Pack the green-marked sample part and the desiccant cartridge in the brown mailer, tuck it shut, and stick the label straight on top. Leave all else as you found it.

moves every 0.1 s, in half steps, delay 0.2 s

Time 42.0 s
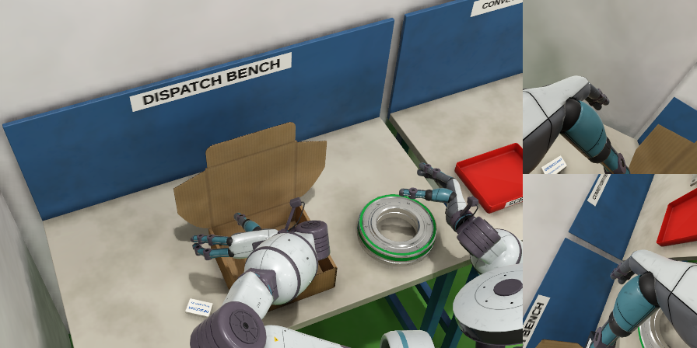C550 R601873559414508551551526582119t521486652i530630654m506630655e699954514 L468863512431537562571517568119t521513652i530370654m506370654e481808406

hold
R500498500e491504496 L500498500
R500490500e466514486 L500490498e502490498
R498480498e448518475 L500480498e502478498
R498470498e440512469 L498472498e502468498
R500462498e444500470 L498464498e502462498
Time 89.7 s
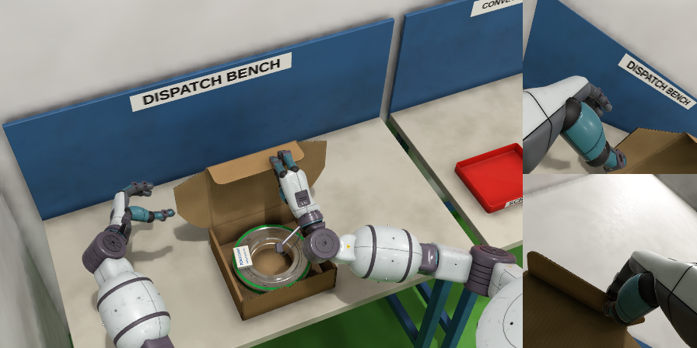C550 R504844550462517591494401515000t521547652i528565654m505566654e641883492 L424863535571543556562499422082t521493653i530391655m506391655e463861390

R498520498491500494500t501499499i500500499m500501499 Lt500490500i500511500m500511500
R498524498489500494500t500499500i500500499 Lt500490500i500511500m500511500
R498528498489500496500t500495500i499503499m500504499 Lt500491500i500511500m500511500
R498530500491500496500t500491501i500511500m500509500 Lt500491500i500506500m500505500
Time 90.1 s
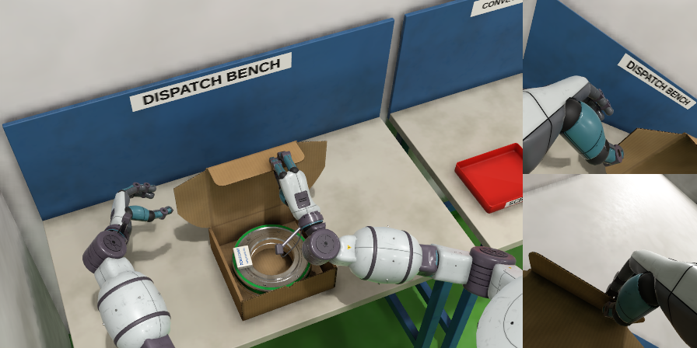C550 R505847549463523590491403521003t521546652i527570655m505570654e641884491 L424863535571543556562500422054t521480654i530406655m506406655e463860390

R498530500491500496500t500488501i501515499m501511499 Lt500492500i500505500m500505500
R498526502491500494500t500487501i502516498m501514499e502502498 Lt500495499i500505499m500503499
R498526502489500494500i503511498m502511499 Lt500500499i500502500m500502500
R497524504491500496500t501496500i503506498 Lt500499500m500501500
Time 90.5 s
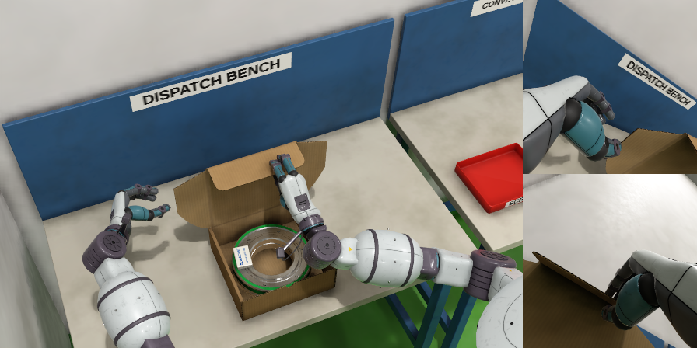C550 R505852549463528589489404526026t521536653i528584655m505583654e641886490 L424863535571543556562499422038t522471654i530413655m506413655e463861390

R498524502491500496500i503501499 Lt500493499i500504499m500502499
R498516500492500497500i502497500m501497500 Lt500500501i499500500m500501500
R505486481487500494500i501495501m500494500e501494506 Lt500499500i500501500
R513454462481500493500i500493501m500492500e498486512 Lt500502501i500497501
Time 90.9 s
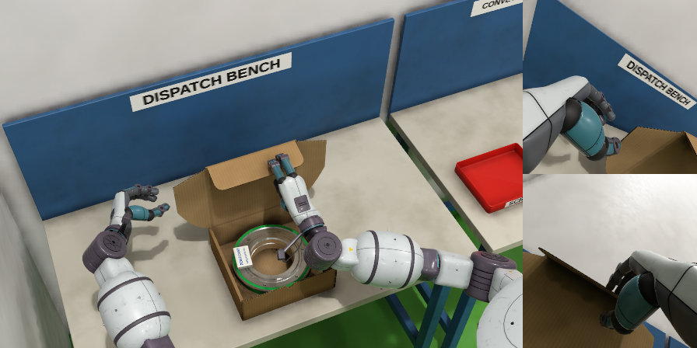C550 R505856549464534587487406532043t521530653i531594653m506594654e641887489 L424863535571543556562499422031t522467653i530417654m506415654e463860390

R520426447475500490500i499493501m500492500e489476514 Lt500501500
R522414445472500487500i499494501m500493500e477470516
R523412451468500486500e464462518
R526426466464500487500i499499500m499499500e462462518
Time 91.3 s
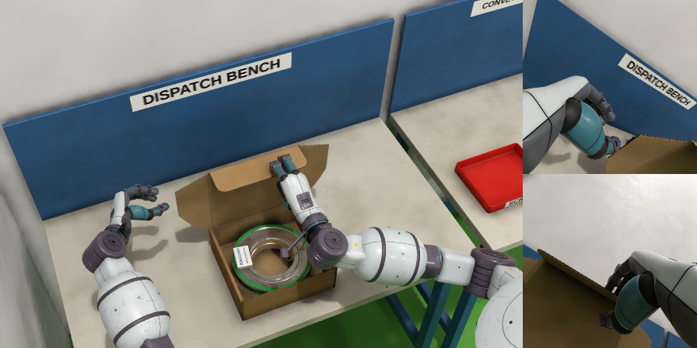C550 R508843539467550580481413546035t522530653i531586654m507586654e640882492 L424862535571543556562500422034t521469653i530415655m506415654e463860390

R543466497466498498500m499501500e504488511
R564510528467494513500e553518499
R582542551470492521500e589542489
R587540558471492525500e598538487
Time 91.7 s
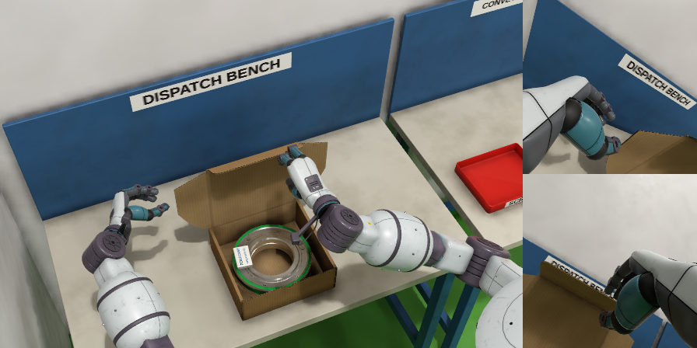C550 R517837536466568565478427565034t522531653i530585654m506585654e640880494 L423863535571542556562499422034t521469653i530415655m506415654e463860390

R583540559471494525500e598532485
R577542560470494523500e594526484
R572540562470492523500e588522483
R570538565471492523500e582516484
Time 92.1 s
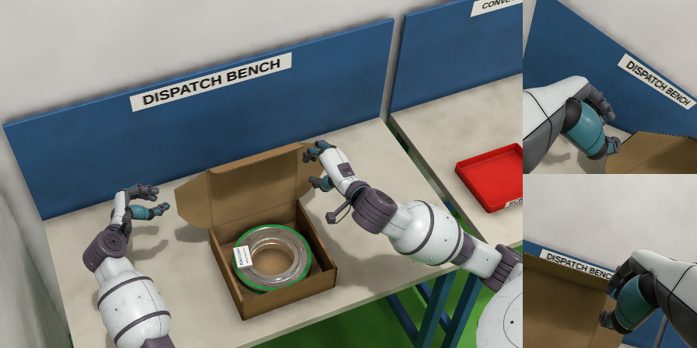C550 R532844546452572551486437576034t522531653i530585654m506585654e660887491 L424862536571543556562500422034t521469653i530415655m506415654e463860390

R565534566471492523500e574510485
R559532567470494523500e565504487
R551530566469494525500e555500489
R543530567471494523500
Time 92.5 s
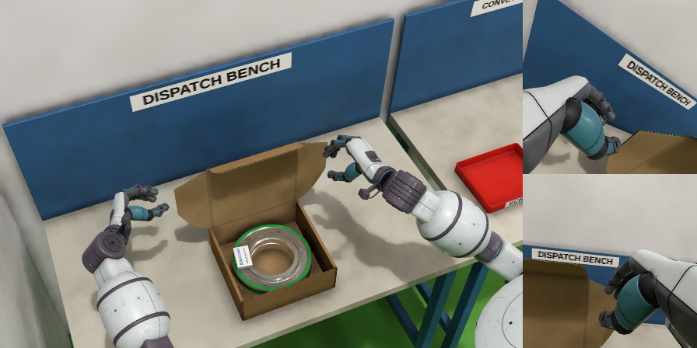C550 R545851558438571532490452587034t522531653i530585654m506585654e676889488 L424863535571543556562500422034t521469653i530415655m506415654e463860390

R535528565471492523500
R527524564471494523500
R517524562470494523500
R508526558470494523500
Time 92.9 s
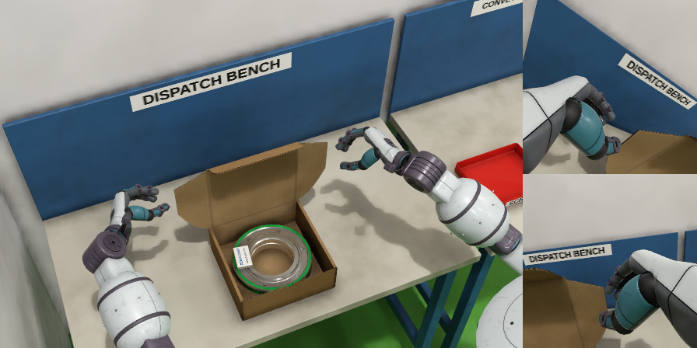C550 R553857572423563512492473596034t522531653i530585654m506585654e683888487 L424863535571543556562500422034t521469653i530415655m506415654e463860390

R500522557471494525500
R491522551471494523500
R488518543476494520500
R487514530481496515500 L500500500
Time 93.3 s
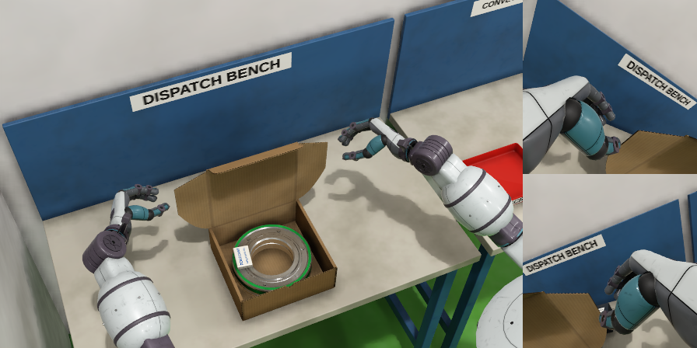C550 R554861583413550495490492599034t522531653i530585654m506585654e680887489 L424863535571543556562499422034t521469653i530415655m506415654e463860390

R493508517490500508500
hold
R500500500
R500502498500500500500
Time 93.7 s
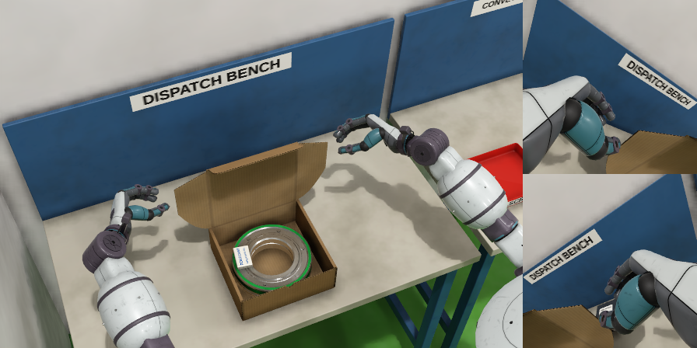C550 R552863587410542490489500599034t522531653i530585654m506585654e677886490 L424863536571543556562499422034t521469653i530415655m506415654e463860390

hold
hold
hold
hold
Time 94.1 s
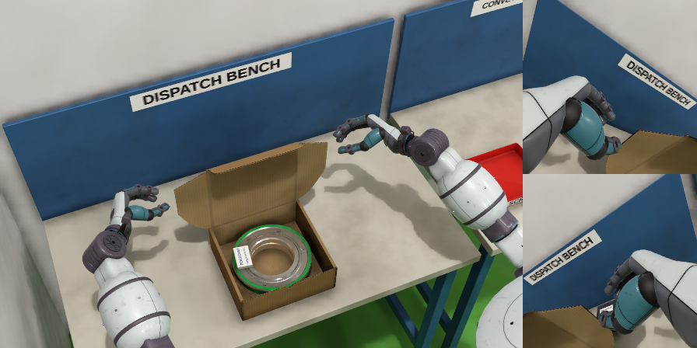C550 R552863587410542490489500599034t522531653i530585654m506585654e677886490 L424863535571543556562499422034t521469653i530415655m506415654e463860390

R479500490 L523500506
R457500478e478504500 L544500514
R442502470 L559500521
R442502470 L559500521e500512488
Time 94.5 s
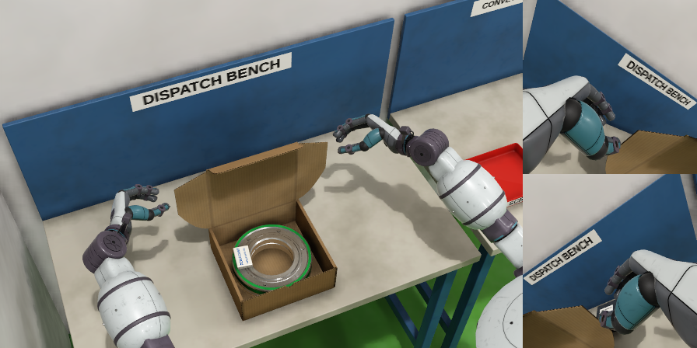C550 R549863586410542490489500599034t522531653i530585654m506585654e674887490 L427863536571543556562499422034t521469653i530415655m506415654e464862389

R446502470 L557500520e499508492
R454502476 L548500517
R472500485 L531498510
L511500504
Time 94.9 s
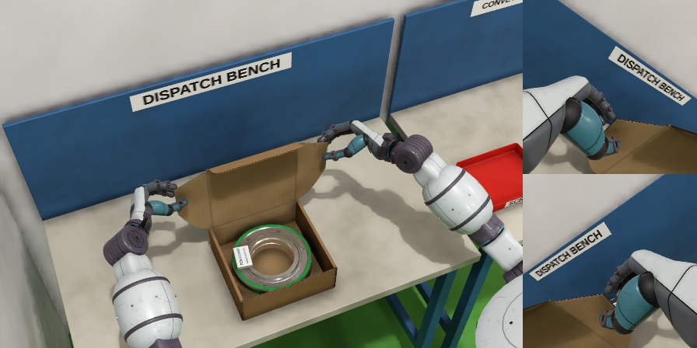C550 R538863580410542490489500599034t522531653i530585654m506585654e667889489 L439863540571543556563499422034t521469653i530415655m506415654e464864387

hold
hold
hold
hold
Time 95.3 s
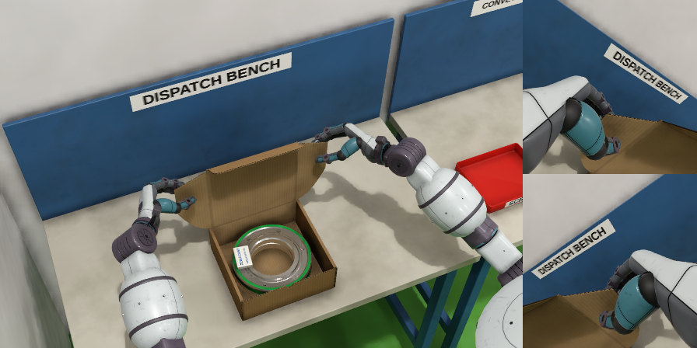C550 R536863579410542490489500599034t522531653i530585654m506585654e666889489 L441862541571543556562499422034t521469653i530415655m506415654e464864387

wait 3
R500502500t500503500i500497500m500497500 Lt500496500i500505500m500504500
R500504498t500504500i500496500m500495500 L500502500t500495500i500506500m500505500
Ri500496500 Lt500495500i500506500m500505500
R501500496t499504500i500496500m500495500 L500502498t500496500i500507500m500505500
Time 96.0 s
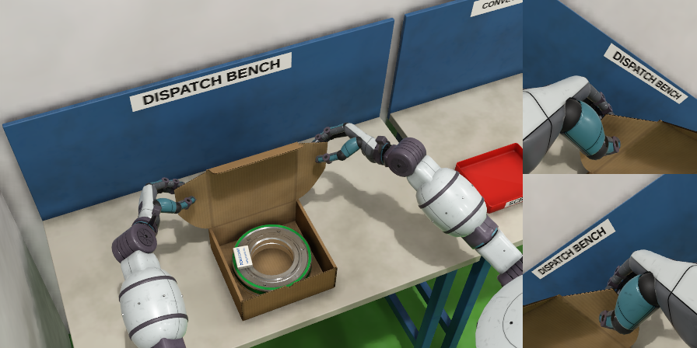C550 R536864579410542490489500599028t522533653i530582654m506582654e667889489 L441863541571543556562499422026t521466653i530419655m506419655e464864387

Ri500496500m500495500 Lt500496500i500506500m500505500
Rt500503500i500496500m500495500 L500500498t500496500i500507500m500505500
R500502498t500504500i500496500m500495500 L502500498t500496500i500507500m500505500
Rt500504500i500496500m500495500 Lt500496500i500507500m500505500
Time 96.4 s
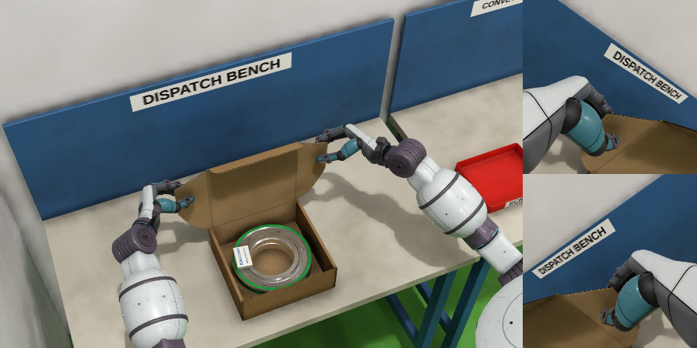C550 R536864578410542490489500599020t521537653i530578654m506576654e667890488 L441863541571543556562499422016t522462653i530426655m506424655e464865387

R500500498t500504500i500495500m500495500 L500500498t500496500i500507499m500505500
R501500496500502500500t500504500i500495500m500495500 L501500496500498500500t500495500i500506499m500505500
R502500488500516500500t500504500i500495500m500495500 L504502491500484500500t500495500m500505500
R502502480500528498500t500504500i500495500m500495500 L511502484500470500500t499495500m500506500
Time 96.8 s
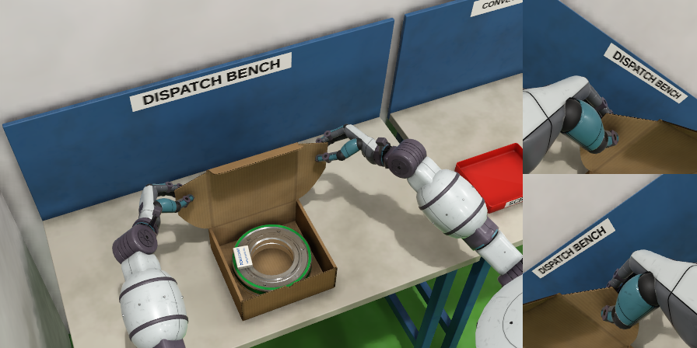C550 R536864578410542491490500600008t522542653i530572655m506570655e667890488 L441863540570543557564499423003t522456653i530435655m506431655e464865386

R499500469500536500500t500504500i500495500m500499500 L518500477500464500500t500495498i500503499m500502499
R500498465500540500500t500499500i500495500m500500499 L525500474500462500500t501485494i499509496m500505496
R496500463500540500500t501508498i500495498m501495498 L529500477500464500500t503476490i499515493m501509494
R494500464500538500500t502517494i499490495m501489495 L532498481502464500500t504475490i499515493m501511494
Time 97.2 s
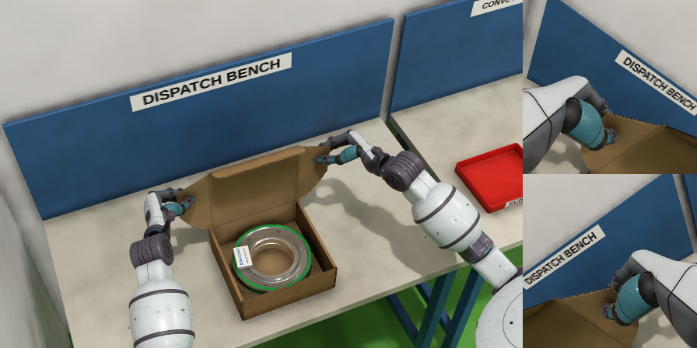C550 R537864574410542511512500599004t521544653i530567655m505571656e661900479 L444863537555543571579499439001t521455653i530437654m506430656e460866373

R490500464500538500500t504525490i499486493m501486494e436538448 L535498484502464500500m501513494e525552484
R489500461500538498500e444524462 L541496485500462500500i499515493e536562500
R483500458500540498500t505521492m501485493e450512475 L546496490500462500500t506478492e546568516
R479500458500540500500e451502487 L550496495502460500500i500517493e554568530
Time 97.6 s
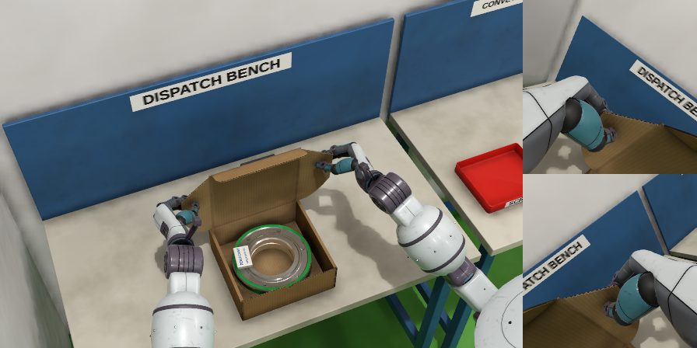C550 R536864568416543534538500593000t520549652i529565653m506570655e649907470 L448864533535543583592500461000t520452652i529436654m506430655e464874367

R474500461500540500500t504521492i500486493m501488494e450494495 L549496497502460500500e556564540
R472500465500538500500m500490495e447486503 L547496498500462500500i500518492m501509495
R469500466500538500500e441478510 L546494502500462500500
R469498468500538500500e441474514 L546494506500462502500m500507496
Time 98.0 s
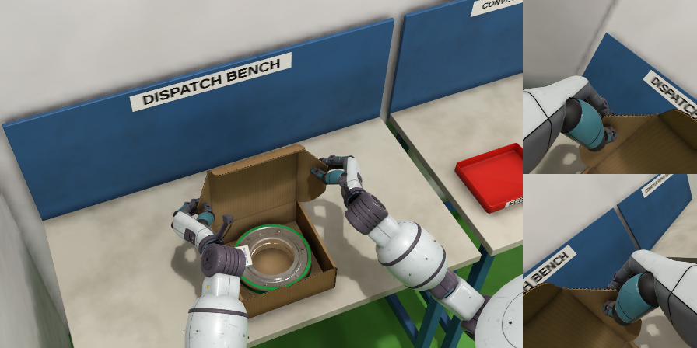C550 R533864562429542556562500579000t522548652i531565653m507566654e640907468 L455864531511543590599500488000t521452652i530435655m506434654e474887373

R476498477500526500500e456478510 L533496506500474502500
Lt506477491m500505498
hold
hold
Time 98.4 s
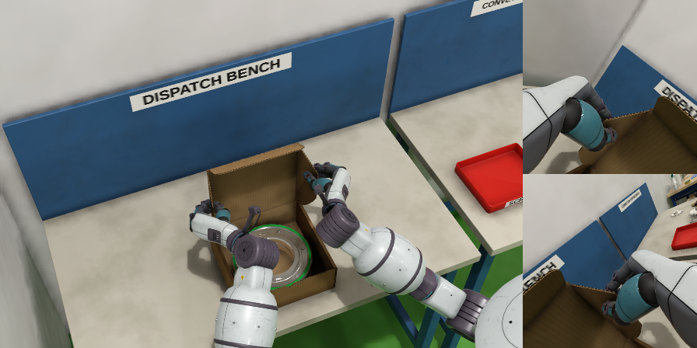C550 R529864559440542569576500566000t523547652i531565653m506565654e631903470 L460863531494542590600500507000t520453652i527435654m505435653e482893382

R498494498t501518493i498488495m501494497e504492513 L502492502t505481493i502516493m501503498
R498490500t500507498i499495498m500498499e508486522 L499488504t502493498i501506498m500501499
R494490497500494500500t500499500i501500500m499500500 L504488503500504500500t500501500i499500500m499500500
R492492488500490500500i501500500m500501500 L510490500500508500500i499500500m499500500
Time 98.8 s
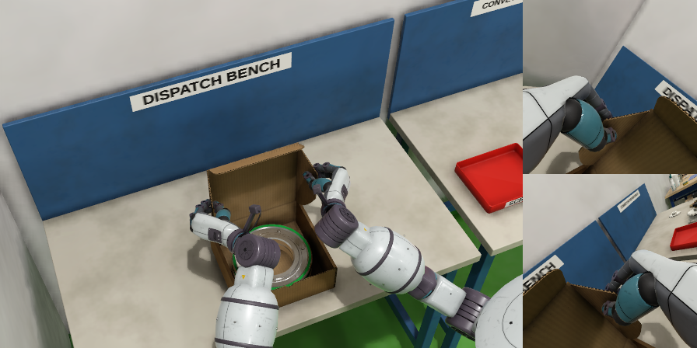C550 R529864559440542568575500566000t522547652i530566654m506566654e632902472 L460863532494543590600500506000t520454653i528434655m506434653e482893382

R489494482500488500500t500499500i501500500 L517492497500510500500t500501500i499500500m500499500
R485494479500488500500i500500499m501501499 L519496497500512500500t500501500i500501499
R481498480500490500500t500497500i500500499m500502500 L520500500500512500500t500503500i500499499m501498499
R478500484500490500500t500493500i499504499m500509500 L518502501500510498500t501506500i501495498m500492500
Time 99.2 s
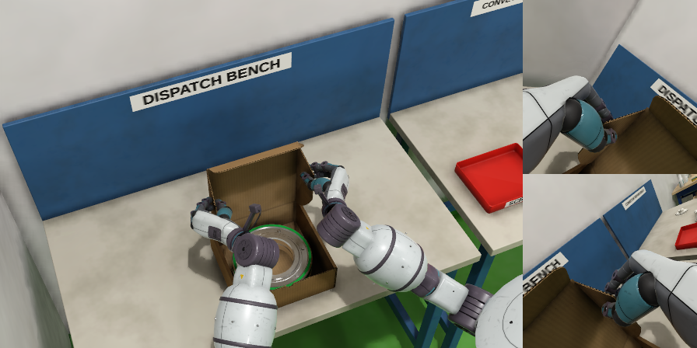C550 R527863557436542564571500570003t522545653i532570655m506567654e634902473 L463862532499543590600501501003t520455653i526430656m505433654e481892381

R476500484500488500500t500487500i499508499m500515500 L520500502500510498500t501510501i502486500m501489500
R476500484500488500500t499484500i499512499m500515500e503498505 L520498502500510500500t501511501i503485499m500485501
R476500484500488500500t499487500i498515498m500512500 L520498502500512500500t501512500i504486497m500487501
R478500486500490500500t499490500i497514498m500510500 L518500503500510500500t501512500i504487497m500487501
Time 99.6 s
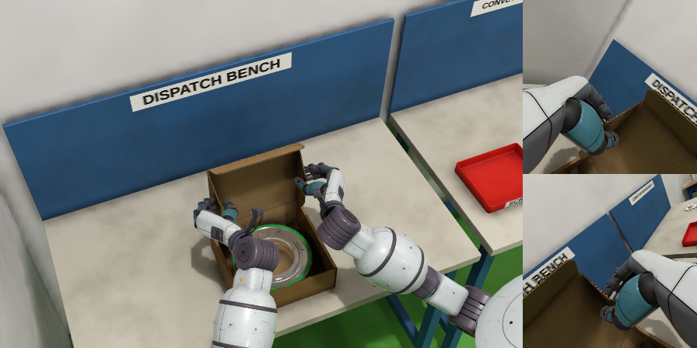C550 R522863553431542559565500576033t522531653i531586654m506583654e634902472 L467862532506543590600500493029t521466653i528413655m506418654e480892379

R481500491500492500500t500493500i497512498m500509500 L514500502500508500500t500512500i504488497m500486500
R487500494500490500500t500496501m500506501 L512500502500508500500t500507500i503491499m500488500
R511500504500482500500i499503501m500503501 L506500499500514500500t500503500i501496500
R538500513500474500500i500499501e582502521 L501500494500520500500i500502501
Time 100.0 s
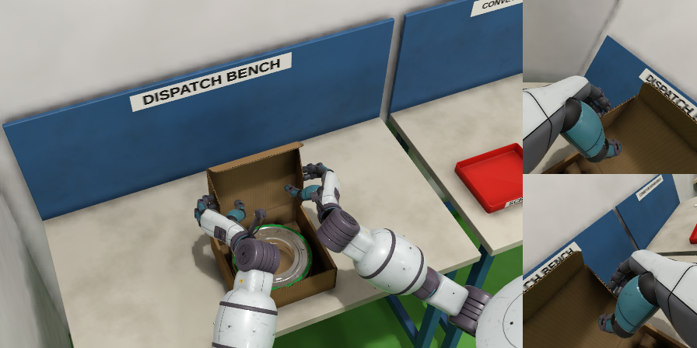C550 R519863551429542556561500579054t521523653i528600652m506594654e634902473 L470862532511543590599500488056t521477653i532399652m506403654e480892378

R560500519500466500500i501496502e613498528 L499500492500522500500i499505502m500501500
R567498522500460502500i501495501e629490531 L501498492500524500500i498508502m500505500
R566498526500458502500i501494501m500498499e633482530 L501500494500524498500i498509501m500506500
R562500529499458504500i501494501e631470529 L497500493500524498500i498509501
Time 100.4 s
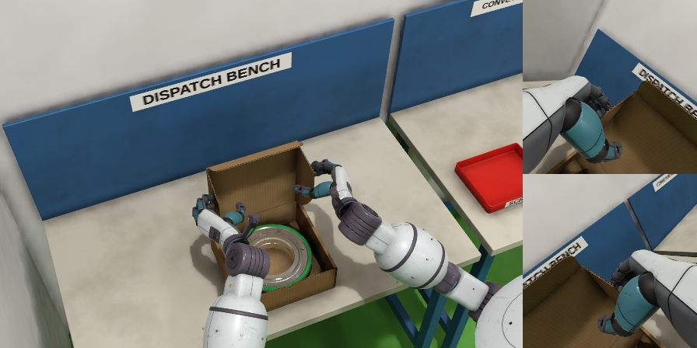C550 R530863554417542536540500592053t521523654i529598654m506595655e653902477 L470862530526543587596501472056t521478653i531400654m506403654e474888371

R554504538500460510500 L495502495500524500500i499509500
R547506545499460516500i501498500 L493502495500526500500i499508500
R542506550499462518500 L493502495498526500500i500508500
R541504554499464518500 L491498496498524500500i500507500
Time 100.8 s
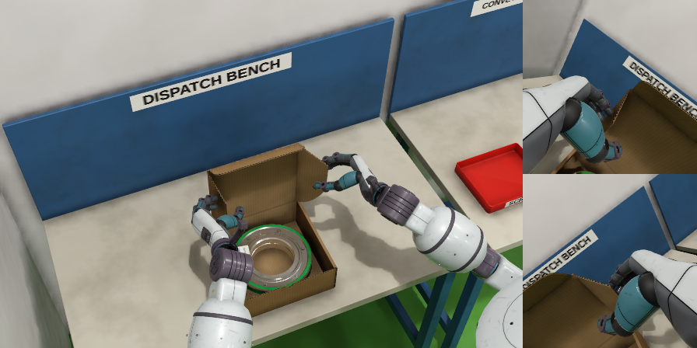C550 R539864559408536511512501599050t521523654i530593655m506594654e677896481 L470862529540543581590500456051t521478653i530406655m506406654e468881365

R537504553501466518500 L492498497500522500500
R534506549501468518500e577410546 L492500497500522500500e471456483
R525504541499472516500e560406549 L496500497500518500500e474460487
R517500531498480512500e539418541 L494498497500514500500i500504499
